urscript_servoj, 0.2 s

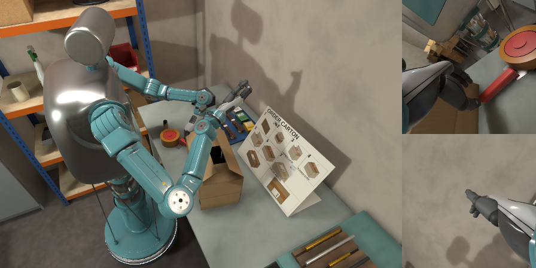R joints 31 52 -36 124 125 26 27, 512 -168 1274, 38 82 43, 88 -47 10, 0, tips 65 96 79, 23 80 105, 5 84 111. L joints 49 -2 -50 62 70 -100 -111, 396 -32 884, 7 -16 -98, 92 39 0, 44, tips 15 -17 124, 21 -76 125, 4 -76 125. Torso joints 379. Base. Camera 70 -875 1795, 29 66 -70, 91 -41 -2
servoj([0.5328, 0.9005, -0.6333, 2.1566, 2.1763, 0.4529, 0.4656]) # right
rq_move(255) # right
set_thumb([0.065, 0.096, 0.079]) # right
set_index([0.023, 0.080, 0.105]) # right
set_middle([0.005, 0.084, 0.111]) # right
servoj([0.8594, -0.0295, -0.8745, 1.0887, 1.2213, -1.7432, -1.9358]) # left
rq_move(139) # left
set_thumb([0.015, -0.017, 0.124]) # left
set_index([0.021, -0.076, 0.125]) # left
set_middle([0.004, -0.076, 0.125]) # left
set_torso([0.379])
set_base([0.000, 0.000, 0.0000])

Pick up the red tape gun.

servoj([0.5300, 0.8991, -0.6324, 2.1556, 2.1729, 0.4517, 0.4675]) # right
set_thumb([0.064, 0.096, 0.079]) # right
set_index([0.023, 0.080, 0.104]) # right
set_middle([0.005, 0.085, 0.111]) # right
servoj([0.8582, -0.0296, -0.8755, 1.0876, 1.2210, -1.7421, -1.9370]) # left
set_thumb([0.015, -0.018, 0.124]) # left
